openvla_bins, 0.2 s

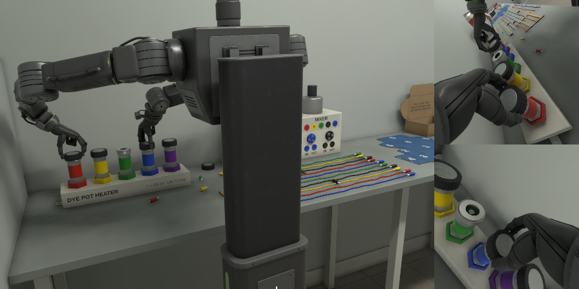R -268 -2 1367, 4 97 26, -59 -18 79, 53, tips 13 7 105, 21 72 105, 5 72 105, -8 33 49, -18 33 44. L -513 35 1272, 3 96 27, -87 16 -47, 52, tips 13 -8 105, 20 -73 106, 5 -73 105, -8 -34 48, -18 -34 43. Base. Camera 528, -4 -96 -27

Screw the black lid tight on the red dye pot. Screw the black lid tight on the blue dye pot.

128 128 128 128 134 131 119 128 128 128 128 128 128 128 129 129 128 128 128 128 129 127 128 128 128 128 136 130 119 128 128 128 128 128 128 128 128 128 128 127 127 128 127 127 128 128 128
